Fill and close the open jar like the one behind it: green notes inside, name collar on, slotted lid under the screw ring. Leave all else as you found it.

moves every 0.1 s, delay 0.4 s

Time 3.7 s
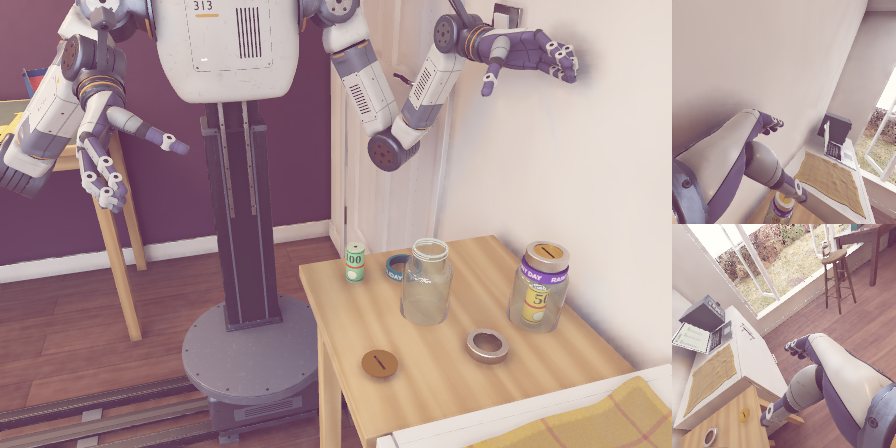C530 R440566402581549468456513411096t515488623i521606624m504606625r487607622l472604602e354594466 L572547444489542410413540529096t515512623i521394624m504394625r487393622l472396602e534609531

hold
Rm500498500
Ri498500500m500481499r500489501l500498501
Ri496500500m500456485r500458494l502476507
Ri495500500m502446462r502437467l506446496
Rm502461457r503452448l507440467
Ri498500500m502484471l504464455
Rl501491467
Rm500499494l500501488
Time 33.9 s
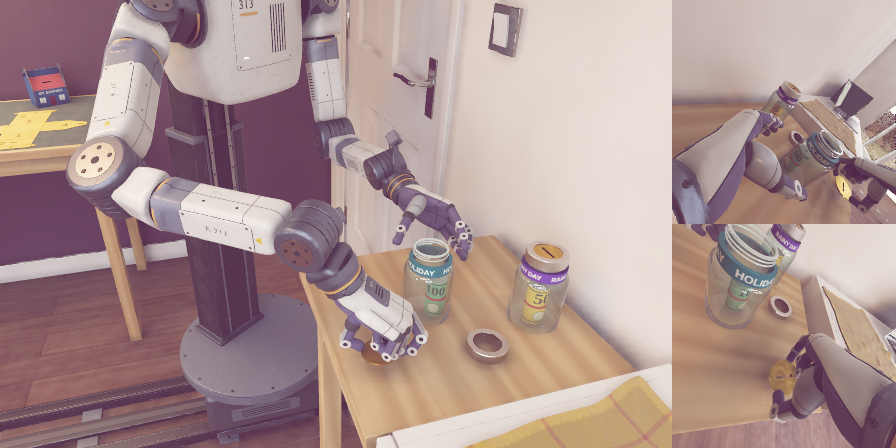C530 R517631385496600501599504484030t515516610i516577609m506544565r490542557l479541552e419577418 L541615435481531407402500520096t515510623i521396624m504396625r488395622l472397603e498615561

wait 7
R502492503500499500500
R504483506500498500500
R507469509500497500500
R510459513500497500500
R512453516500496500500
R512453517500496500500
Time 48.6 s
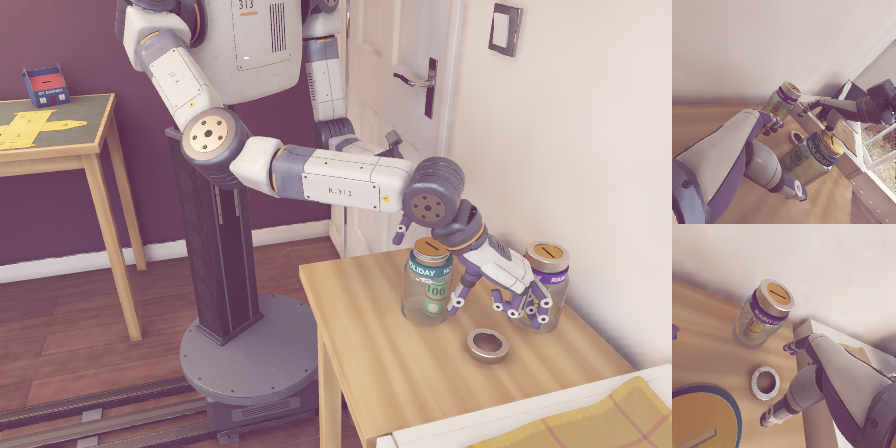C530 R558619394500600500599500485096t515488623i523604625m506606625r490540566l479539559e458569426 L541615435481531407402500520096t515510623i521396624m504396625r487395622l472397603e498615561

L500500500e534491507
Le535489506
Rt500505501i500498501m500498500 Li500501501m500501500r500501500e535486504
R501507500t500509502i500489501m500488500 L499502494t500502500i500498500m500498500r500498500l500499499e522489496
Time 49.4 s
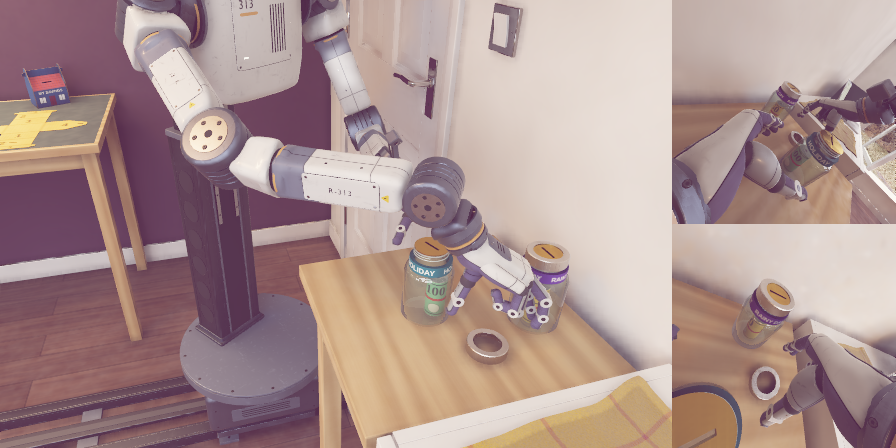C530 R558619393500600500599500485096t515489623i523604625m506606625r490540566l479539559e458569426 L541615435481531407402500520096t515510623i521396625m504396625r488395622l472397603e521610566

R500518501t500506501i500496501m500494500r500500498l500500499 L494509474l501500500
R500510501t500501500i500499500m501500500r500499500l500500501 L495507479l500499499
R500504500t500505500i499497500m500499500r500500499l500500499 L496505483e495495482
Rt500499499i500501499m500501500r500500501l500500501 L498503489l499498499e501495489
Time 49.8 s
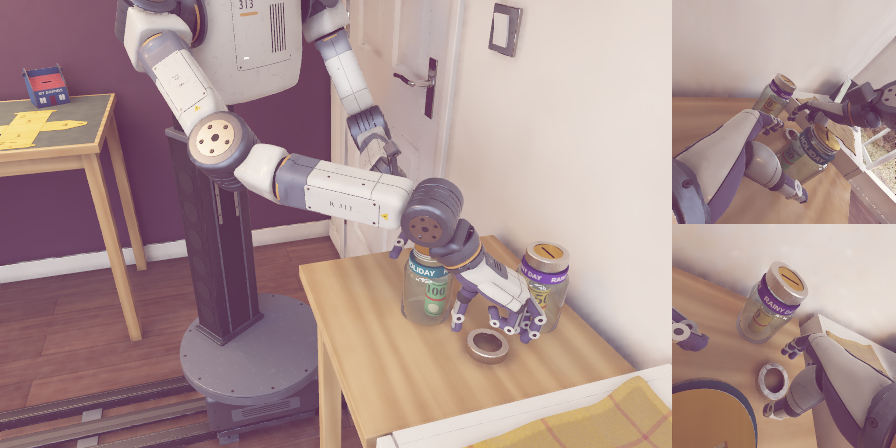C530 R558628394500600500599500485082t515499624i524595625m506596625r490540566l479539559e460572429 L539618426481531407402500520096t515512623i521395625m504394625r487393622l472396602e520608558

R501500500
Ri500502500m500501500
hold
L500500500
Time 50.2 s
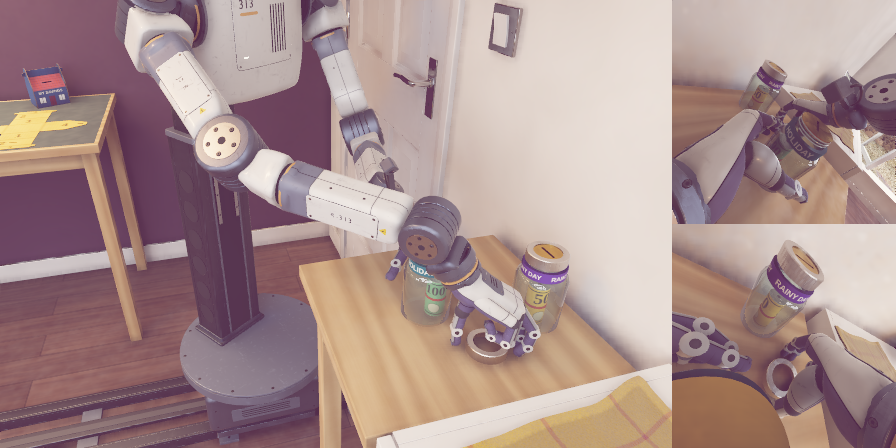C530 R558634394500600500599500485075t515502625i524592626m506593625r490540565l479539559e461573431 L537621416481531407402500520096t515512623i521395625m504394625r487393622l473398604e516607548

hold
hold
Rt500507500i500495500m500495500 Lt500491501i500505501m500505500r500505500l500503502
Li500505501
Rt500507500i500495500m500495500 Lt500492501i500503500m500505500r500505500l500504502
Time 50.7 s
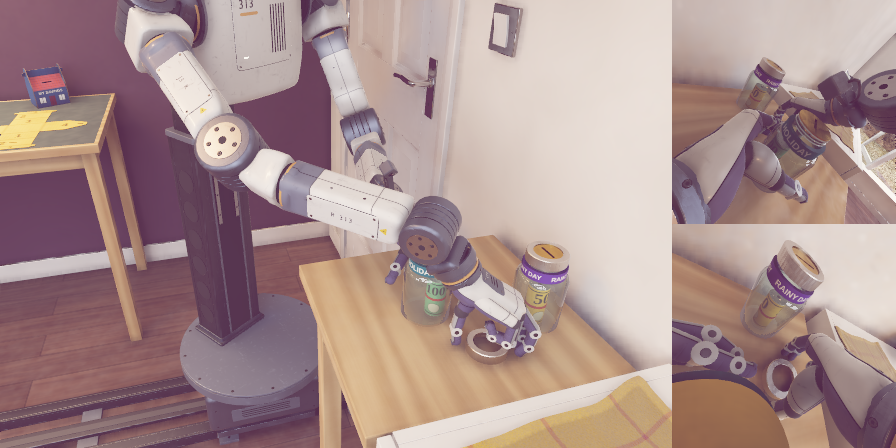C530 R558634394500600500599500485078t515501624i524594625m506593625r490540566l478539560e461573431 L537622415481531407402500520096t515512623i521395625m504394625r487393622l472396602e516606547

Rt500506500i500495500m500495500 Lt500494500i500495498m500505500r500505500l500504502
Rt500505500i500495500m500495500 Lt500494500i500493498m500505500r500505500
Rt500505500i500495500m500495500 Lt499500500m500505500r500505500l500501500
Rt500504500i500495500m500495500 Lt500501500m500505500r500505500l500501500
Rt500499500i500495500m500501500 Lt500502500m500505500r500505500
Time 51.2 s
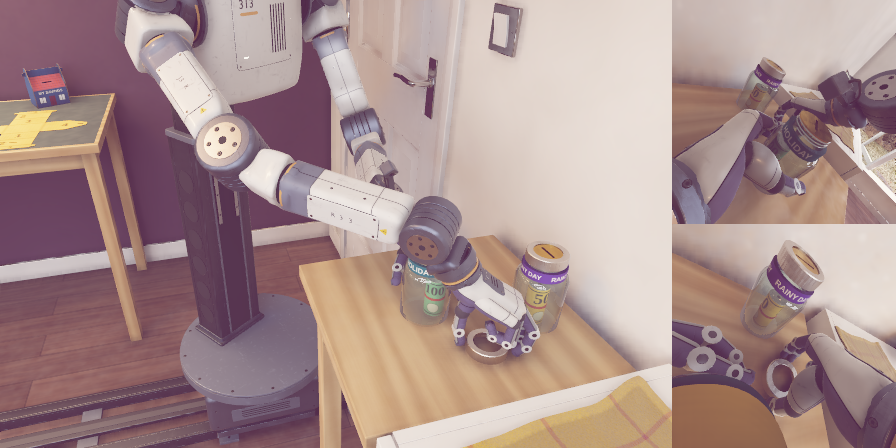C530 R558634394500600500599500485066t515507624i524588625m506588625r490540566l478539560e461573431 L537622415481531407402500520087t515503624i521403627m504399625r488398622l472399604e516606547

Rt500503500i500499500m500499500 Lm500505500r500505500l501510504
Rt501522497i499492499m500490498r500500498l501500498 Lm500505500r500505500l501516504
Rt503539491i498483498m500481496r500500497 Lt500496501i500499500m500501500r500499500l500506502
Rt504545486i498477496m500477494r500500497l501500497 Lt501477501i500509503m500505500l500494499
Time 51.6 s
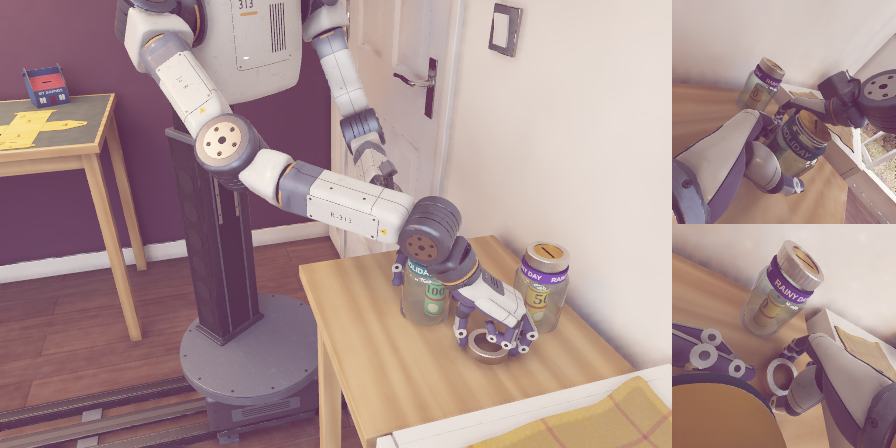C530 R558634394500600500599500485057t515511624i524583625m506584625r490540566l478539560e461573431 L537622415481531407402500520084t515501624i521398625m504405625r488405622l472402605e516606547

Rr500500497 Lt502459496i500519503m500509499
Rt503545485i498476495m499475493r500500497l501500497 Lt503453492i499523503m500514498
R500498500r500500497 Lt502457492m500519498r500509500
R500492500r500500497l500500498 Lt502457491i499520502m500521497l500501501
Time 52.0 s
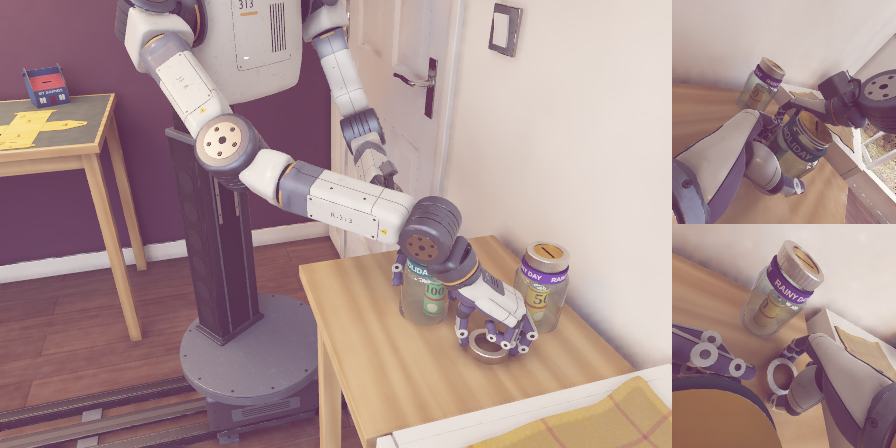C530 R558634394500600500599500485054t516514624i524582625m506583625r490540564l479539558e461573431 L537622415481531407402500520084t515502624i521397625m504409625r488410622l473415609e516606547

R498483501500497500500r500501497l500500498 Lr500510500
R495470504500489500500 Li500519502r501509500
R492460508501481500500m500476493r500501498l500501498e489487484
R490453510501476500500 Lt501455491m501519498r501506500
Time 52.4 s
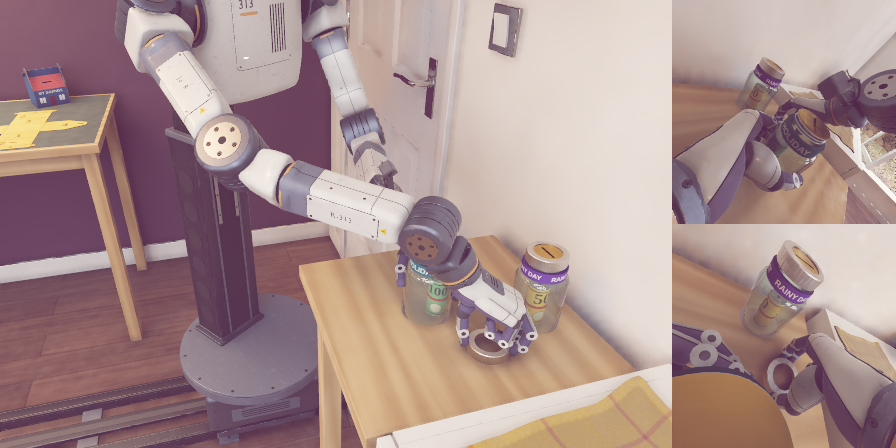C530 R558634394500600500599500485053t515514624i524581625m506583625r490540561l479539555e461573431 L537622415481531407402500520073t516494625i520404627m504406625r487407621l472406607e516606547

R488451512500473500500
R488451513500472500500r499501499l500501499
R486452515501471500500
R481459520501470501500
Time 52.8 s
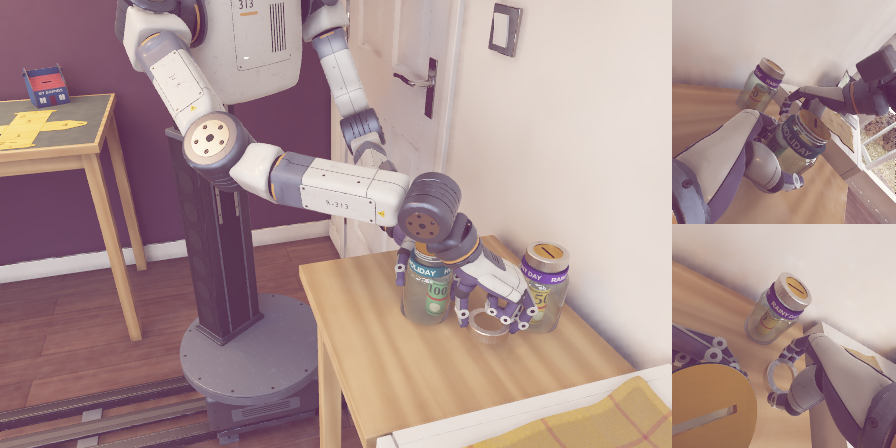C530 R556622396500600500600500499053t515514624i524581625m506583625r490541558l479540553e458570426 L537622415481531407402500520073t516496625i520406627m504408625r487409621l473409609e516606547

R476470525500470501500r500502499l500501499
R473486528501473500500 Lt500455491
R474498527501478500500
R480503519501485501500
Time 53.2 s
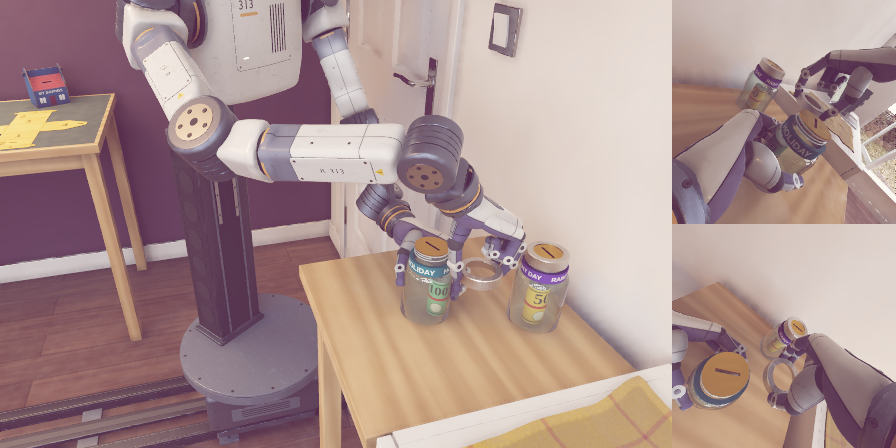C530 R551602401501600500593500538053t515514624i524581625m506583625r490542556l478541551e456563422 L537622415481531407402500520073t516496625i521406627m504408625r488409621l473409609e516606547

R488503512501491501500
R495502505501496501500
R498501502
hold
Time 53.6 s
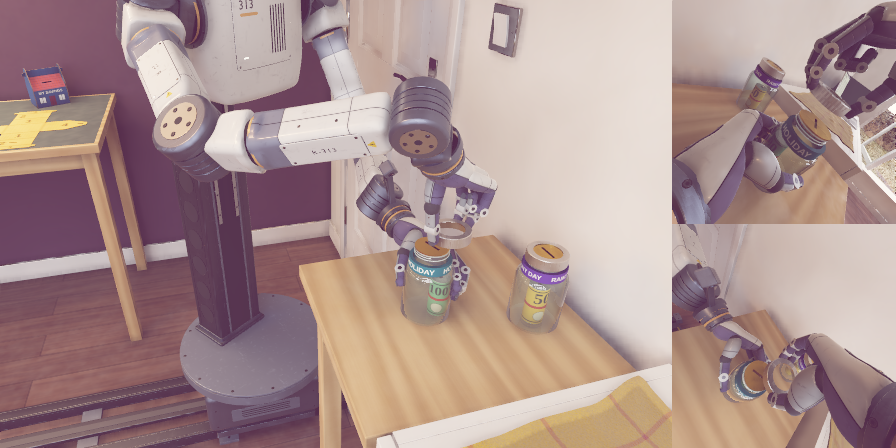C530 R541594412501600499572500569053t515514624i524581625m506583625r490543556l478542551e451563419 L537622415481531407402500520073t515496625i521406627m504408625r488409621l473409609e516606547

hold
hold
R500506500
R499512500
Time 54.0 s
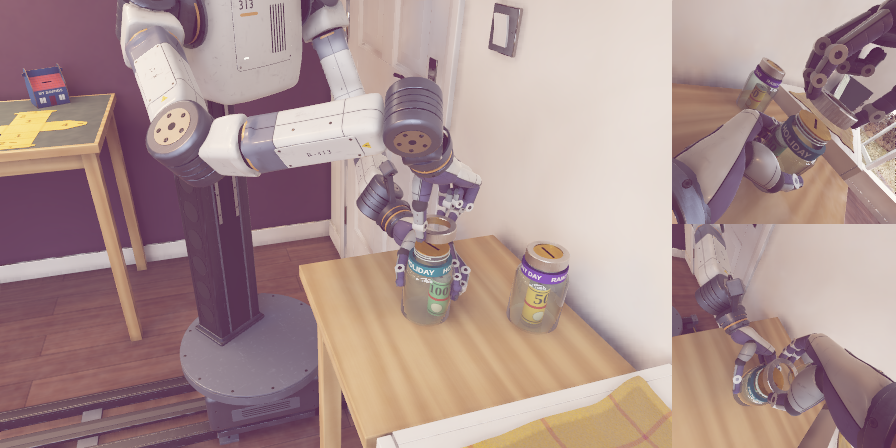C530 R537595415500600500566500575053t515514624i524581625m506583625r490543556l478542550e449565419 L537622415481531407402500520074t515496625i521406627m504408625r488409621l473409609e516606547

R499514500
R499511500
R499509500
R500508500
R500507500
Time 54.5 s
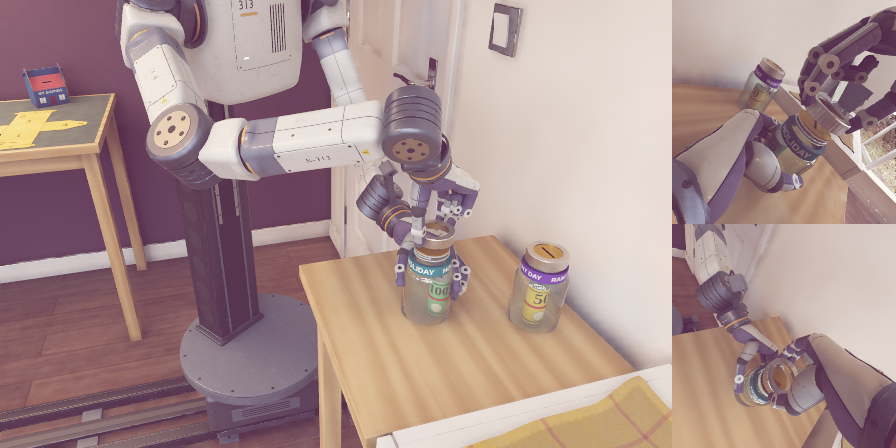C530 R537598415500600500566500575053t515514624i524581625m506583625r490543556l478542550e449566419 L537622415481531407402500520074t515496625i521406627m504408625r488409621l473409609e516606547

R500507500 Lt500455491i500517502r500507501
hold
Lr500508500
R501502500500499500500
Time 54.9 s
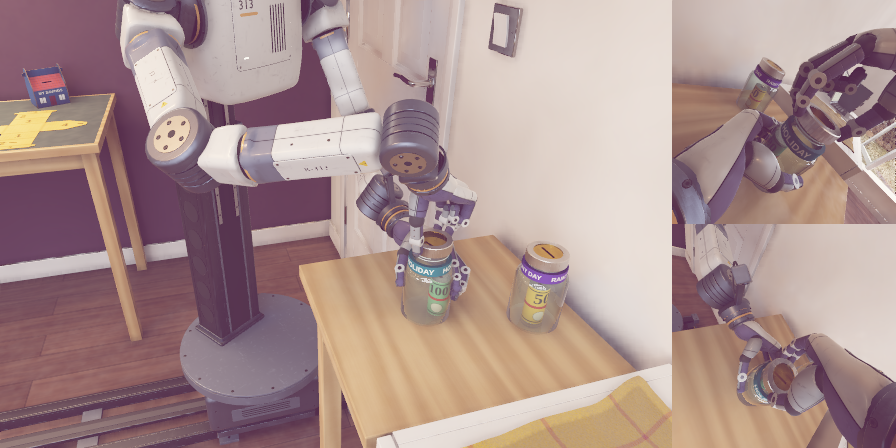C530 R537602415500600500566500575053t515514624i524581625m506583625r490543556l478542550e448568420 L537622415481531407402500520074t515496625i521406627m504408625r488409621l473409609e516606547

hold
R500501499500500500500
R500501499500508500500e490501497
R500502500500523500500
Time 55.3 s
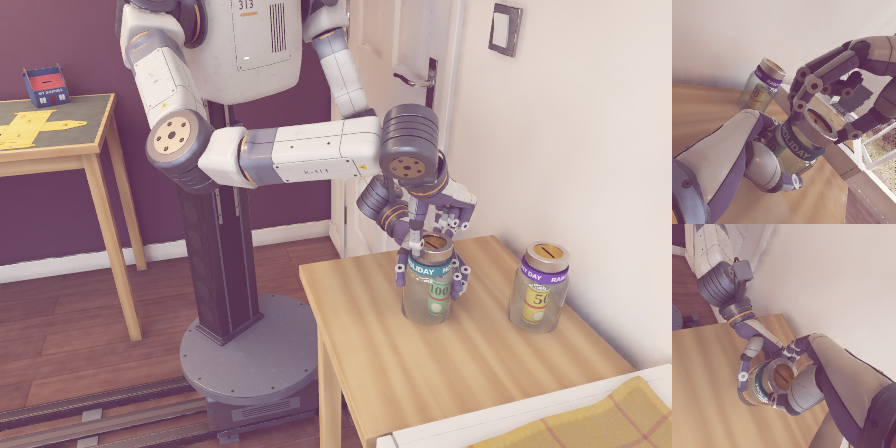C530 R537603415500600500566500575053t515514624i524581625m506583625r490543556l478542550e448568420 L537622415481531407402500520074t514496625i521405627m504408625r487409622l473409609e516606547

R500502500500537500500
R500502500500547500500
R501502500500552500500
R501502500500553499500
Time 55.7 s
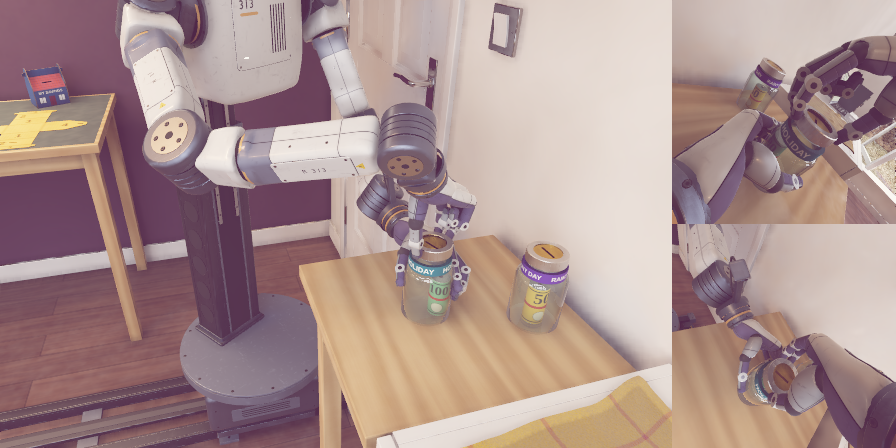C530 R537603415500600500571500570053t515514624i524580625m506583625r490543556l478542550e447568420 L537622415481531407402500520074t514496625i521405627m504408625r487409622l473409609e516606547

R501502500500553499500
R501502500500554500500t505545484
R502503499500555500500
R501503499500555500500
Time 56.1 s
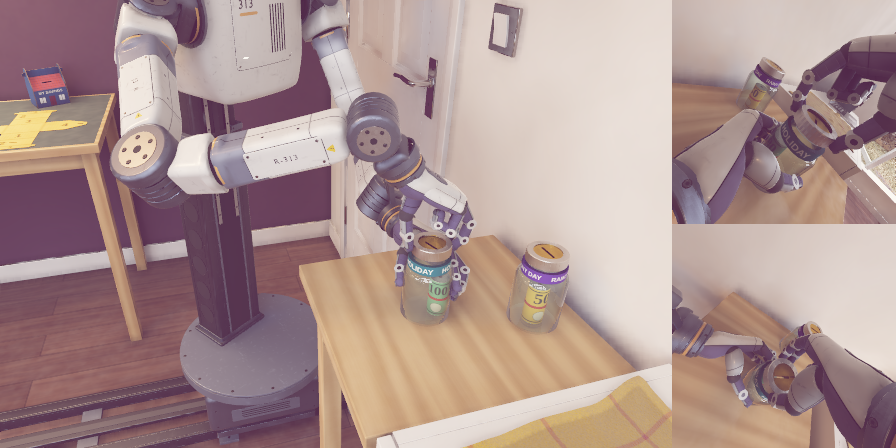C530 R537603416499600500599501511053t515514624i524580625m506583625r490543556l478542550e435573418 L537622415481531407402500520074t514496625i521405627m504408625r487409622l473409609e516606547

R501502499499556500500
R501502499499555501500 Lt503454491m500518498
R500502499500548501500
R500502499500533501500
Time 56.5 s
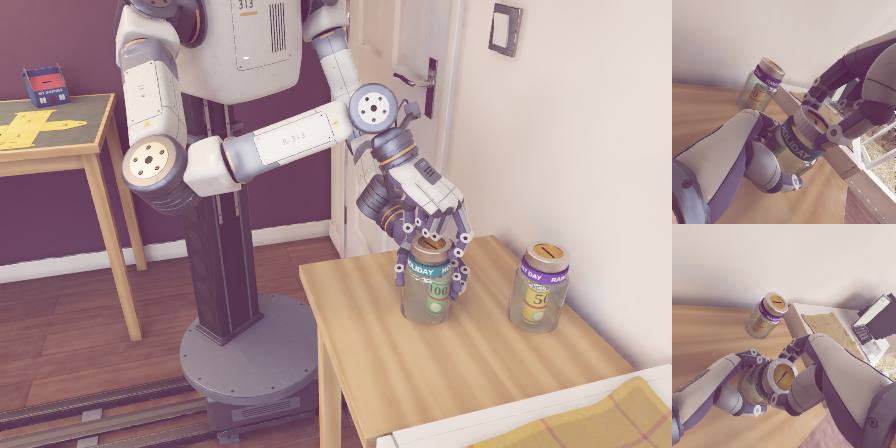C530 R537603416500600501579500439053t515514624i524581625m506583625r490543556l478542550e437578421 L537622415481531407402500520074t514496625i521405627m504408625r487409622l473409609e516606547

R499501500499522501500 Lr501506500
R499501500499517501500
R499502500500516501500
R500502500500515500500e512496506
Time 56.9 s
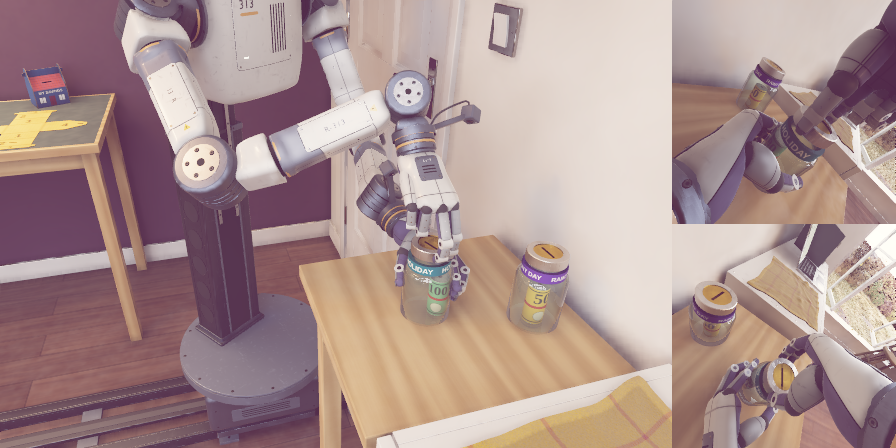C530 R538603416501600501520500402052t515514624i524581625m506583625r490543556l478542550e452581431 L537622415481531407402500520074t514496625i521405627m504409625r487409622l473409609e516606547

R502501501500515500500e509477489
R501502501501520500500e510451473
R499502499501529501500e517435474
R498502499501535501500e524440489
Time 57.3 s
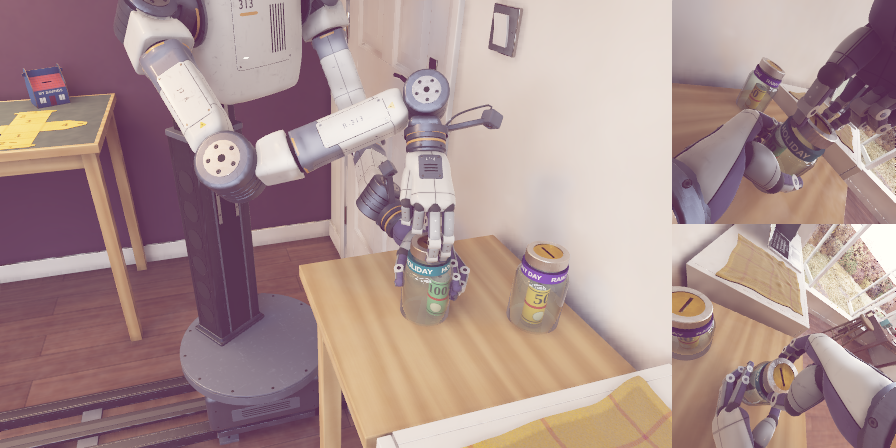C530 R538603415500600500495500400052t516514624i524581625m506583625r490543556l478542550e459581435 L537622415481531407402500520074t514497625i521406627m504409626r488409622l473409609e516606547

R499502499501542501500e530449505
R499502499501549500500e534457517
R499502499500548500500e533469524
R499501500500540500500e526481524
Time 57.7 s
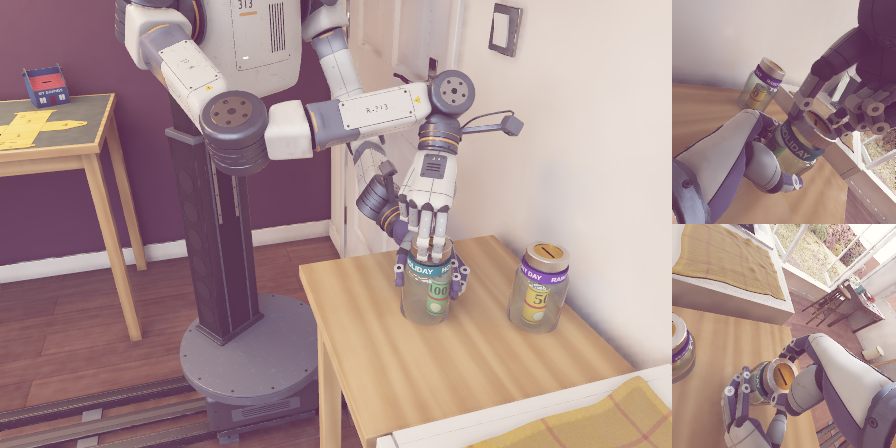C530 R538603415500600500463500407052t516514624i524581625m506583625r490543556l478542550e464564428 L537622415481531407402500520074t514496625i521405627m504409626r488409621l473409609e516606547

R499501501501526500500
R499501501501511500500
R499501501
hold
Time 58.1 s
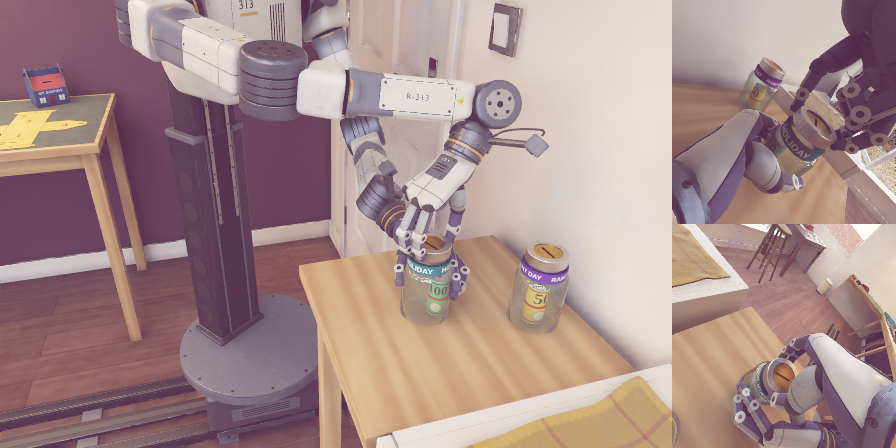C530 R538603415500600499414500449053t516514624i524581625m506583625r490543556l478542550e477546433 L537622415481531407402500520074t515497625i521406627m504409626r488409621l473409609e516606547

hold
Rt502533492i498483498m500483497
R500500501t500510499i499495500m500495500 Lt503454491i499516501r500506501
Rt500499500i500501500m500501500
R500501501500498501500t500497500i500503500m500503500 Lr500508500
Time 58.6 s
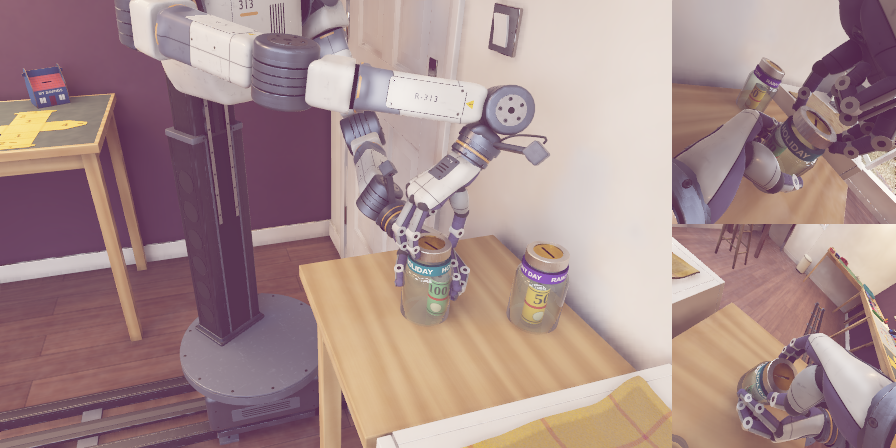C530 R538603415501600500407500464053t516514624i524581625m506583625r490543556l478542550e482544437 L537622415481531407402501520074t514497625i521406627m504409626r488409621l473409609e516606547

Rt500496500i500506500m500506500
R500500502501495500500t499489499i500511500m500510500r500499502l500499501
R500500501501484500500t498490500i499506500m500505500r500498506l501498505e489494487
R500500500500470500500t499497500i499501500m500499500r500498504l501497505
R500501500500458500500t499502500i500498500r500498506l501499505
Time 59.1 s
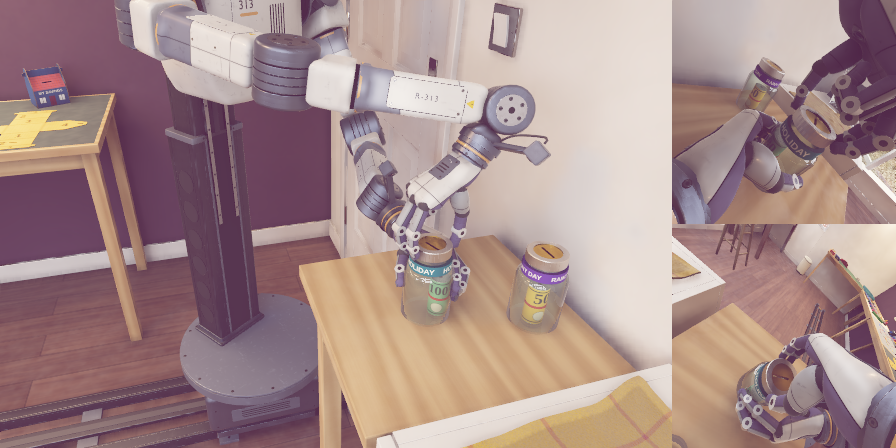C530 R538603415500600499407500463059t517510624i524583625m506585626r490543556l478542550e482544438 L537622415481531407402501520073t515496625i520407627m504408626r487409622l473409609e516606547

R500500500500451500500t500504500i500498500r500499505l500500504e470487470
R500500501500448500500l500500504
R500500501500448500500r500500502l500500502
R500500501501449500500r500500501e465486475
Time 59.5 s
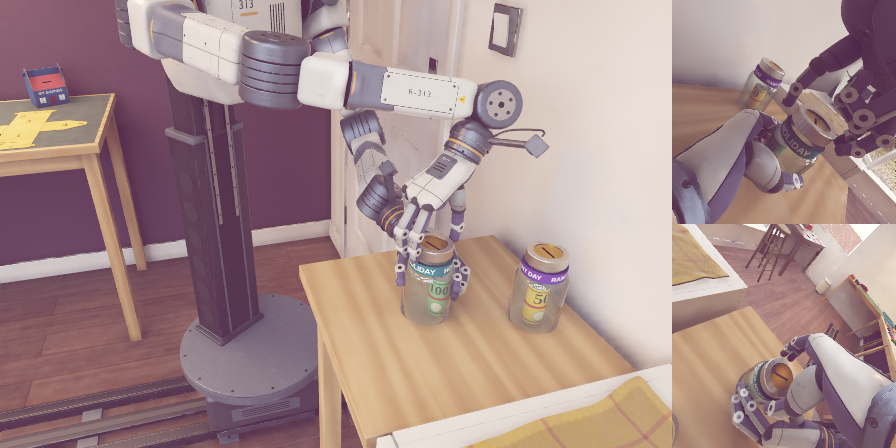C530 R538603415500600500422500437074t515502624i524590626m506590626r490541561l478539555e478542433 L537622415481531407402500520073t516496625i520407627m504408626r487409622l473409609e516606547

R500500501501449500500
R499500501500448500500 Lt500455491m501519498
R499501501500449500500e458492481
R499500501501449500500
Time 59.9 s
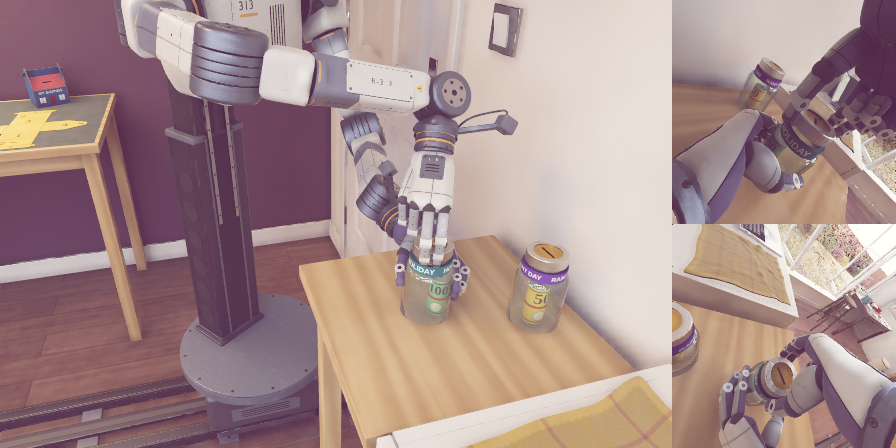C530 R538603415500600500486500401069t515504624i524589626m506589626r490540565l478539559e465537421 L537622415481531407402501520073t516496625i520407627m504408626r487409622l473409609e517606547

R500500500501449500500
R500500500501452499500e469497491
R500500499501458499500e480490495
R500500499501462499500 Lt499455491
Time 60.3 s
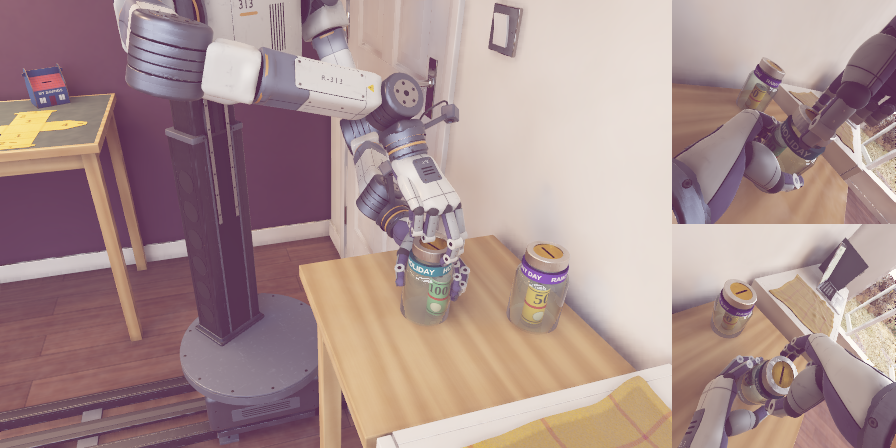C530 R537603416499600500557500418069t515504624i524589626m506589626r490540566l478539559e449533412 L537622415481531407402501520073t516496625i520407627m504408626r487409622l473409609e516606547

R501499499500465500500
R500500498500468499500
R501499499500468499500
R500500499500466500500e501529501
